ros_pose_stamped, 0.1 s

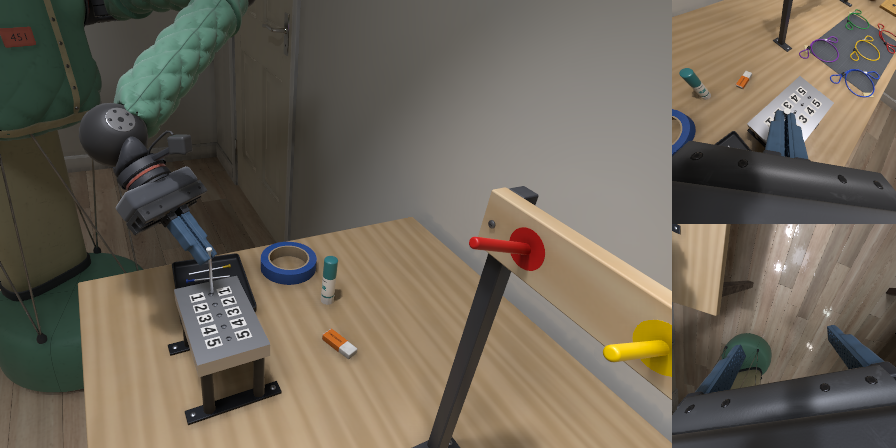R 626 -573 320, 0 0 -100, 0 -100 0, 110. L 930 -278 182, 76 -1 -65, -2 -100 -1, 2. Camera 1335 -668 583, -39 76 -53, 86 50 9
right_pose: {position: {x: 0.6262, y: -0.5731, z: 0.3197}, orientation: {x: -1.000, y: 0.000, z: 0.001, w: 0.001}}
right_gripper: {position: 0.1100}
left_pose: {position: {x: 0.9304, y: -0.2781, z: 0.1821}, orientation: {x: 0.907, y: -0.009, z: 0.421, w: 0.000}}
left_gripper: {position: 0.0024}

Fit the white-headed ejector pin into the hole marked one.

right_pose: {position: {x: 0.6262, y: -0.5731, z: 0.3197}, orientation: {x: -1.000, y: 0.000, z: 0.000, w: 0.000}}
left_pose: {position: {x: 0.9296, y: -0.2791, z: 0.1771}, orientation: {x: 0.907, y: -0.009, z: 0.421, w: 0.001}}
left_gripper: {position: 0.0003}
